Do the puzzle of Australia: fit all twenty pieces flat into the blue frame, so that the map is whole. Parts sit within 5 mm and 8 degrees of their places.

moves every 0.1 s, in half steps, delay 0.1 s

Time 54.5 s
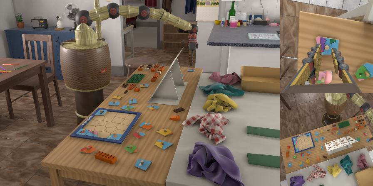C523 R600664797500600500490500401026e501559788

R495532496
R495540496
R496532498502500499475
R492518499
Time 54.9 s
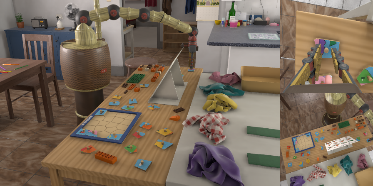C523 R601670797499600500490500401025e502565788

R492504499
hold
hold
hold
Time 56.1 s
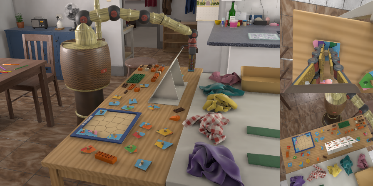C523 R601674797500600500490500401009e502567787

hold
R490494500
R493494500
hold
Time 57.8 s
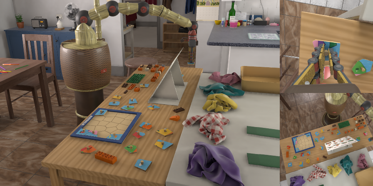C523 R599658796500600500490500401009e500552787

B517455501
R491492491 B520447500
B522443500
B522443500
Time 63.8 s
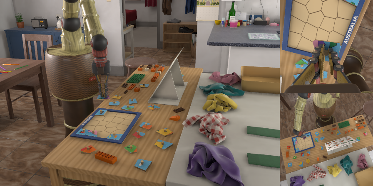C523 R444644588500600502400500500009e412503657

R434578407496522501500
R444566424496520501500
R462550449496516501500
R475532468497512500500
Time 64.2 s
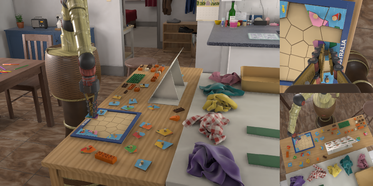C523 R431661569500600501401500516009e407521642

R490512485
R495502496
R498498501498500501500
hold
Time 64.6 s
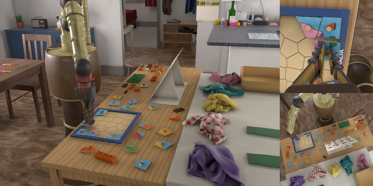C523 R428666564501600500402501521009e406525639

hold
hold
hold
R502496503
R505496504
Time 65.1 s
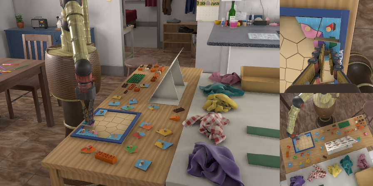C523 R428666564500600500402500521009e406526639

R505498504
hold
hold
hold
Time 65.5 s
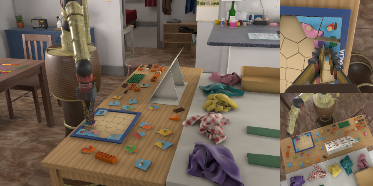C523 R428666564500600500402500521009e406526639

R498506504
R497516502
R497522502
R498520501
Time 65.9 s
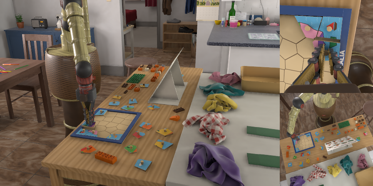C523 R428669564500600500402500521009e406528639

R498514501
R496506501
R497498500
R498498501
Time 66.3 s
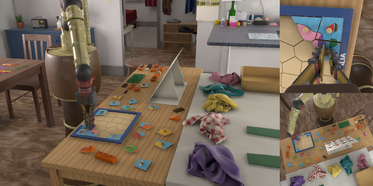C523 R428672564500600500402500521009e406530638

hold
hold
hold
R500496503498500501516
hold
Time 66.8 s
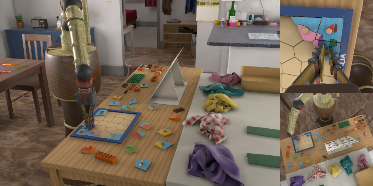C523 R428672564500600500402500521009e406531637

R500496503500500500500
hold
hold
hold
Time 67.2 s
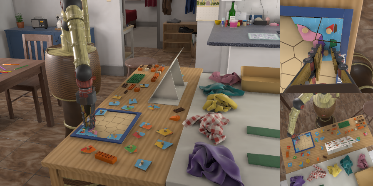C523 R428672564500600500402500521025e406531637

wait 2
R500482503
R501462504
R505434511
R514414524
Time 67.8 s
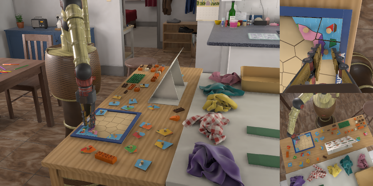C523 R428669564500600500402500521025e406528638

R529396545500498500500
R542390566500496500500
R556392590
R564402609503496500500
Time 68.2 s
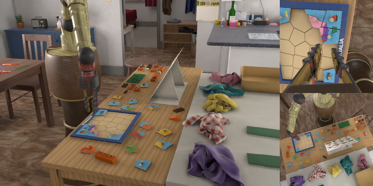C523 R433651572500600499402501520025e407512648

R568420621503496500500
R569444625503496500500
R566470629503496500500
R564488629503496500500
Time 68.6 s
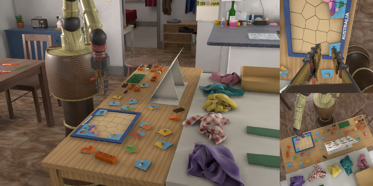C523 R446634595500600499402500518025e412494665

R560498631503496500500
R560498631503496500500
R560498634502496499500
R559498632502496499500
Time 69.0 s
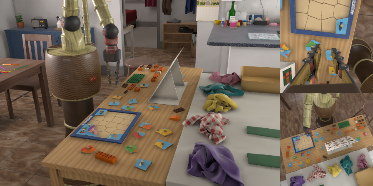C523 R459633620499600499401500515025e417487679

R559498632502496499500
R559500632504496499500
R559500632504496499500
R559500629502496499500
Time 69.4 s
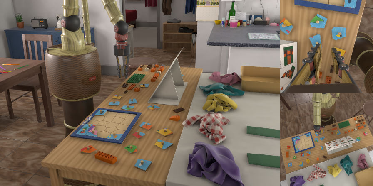C523 R471633647499600499401500512025e422483693

R561498628502494499500
R561498628
R561498628503496498500
R564500626503496498500
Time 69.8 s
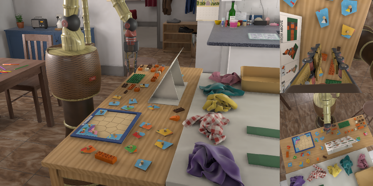C523 R484633673499600498400499509025e428482706

R569498625503496498500
R572498623503496500500
R574498622503496500500
R577500620503496498500
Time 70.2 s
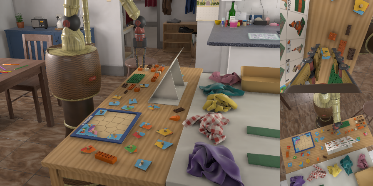C523 R498633698499600499400499506025e435483717

R579500616503496498500
R584498612503496498500
R589498609502496499500
R595500607502496499500
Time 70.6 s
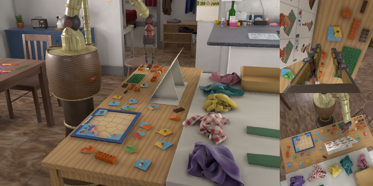C523 R514633722499600499400499503025e444487728

R599504602502496499500
R602512597503496498500
R606532592503496498500
R609556585502496499500
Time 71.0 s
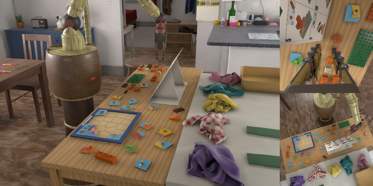C523 R535635743499600499400499500025e456496739

R608576578502496499500
R607586569502496496500
R595588555502496496500
R577584544
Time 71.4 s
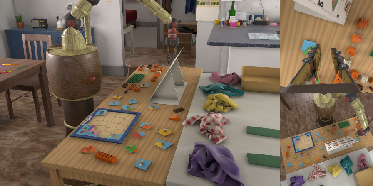C523 R558648759498600499400498498025e472519747

R555566530
R533546519501498494500
R513522508
R501508502
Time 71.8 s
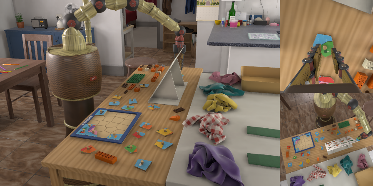C523 R571663766499600500400499496025e481539751

hold
hold
R498498501500500500500
R497498500
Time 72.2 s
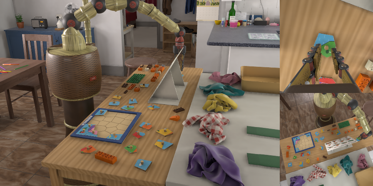C523 R571664766500600500400500496025e481540751

R497512500
R496528498
R494540499
R497538500500500500475
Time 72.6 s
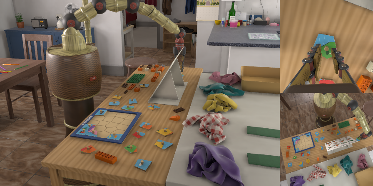C523 R571667766500600500400500496025e482543752

R496524501
R496508501
R497498500
hold
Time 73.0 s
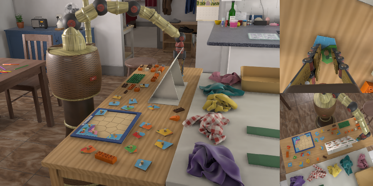C523 R571674766499600500400499496025e483547752

R497496500
hold
hold
hold
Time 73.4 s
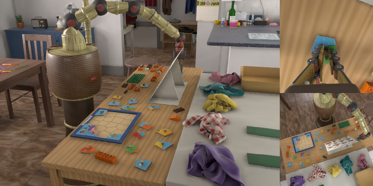C523 R571674766499600500400499496010e483547752

hold
hold
hold
R495494496
R492494496
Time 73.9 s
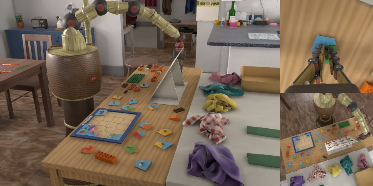C523 R571674766499600500400499496009e483547752

hold
hold
hold
R497478500
R497452500
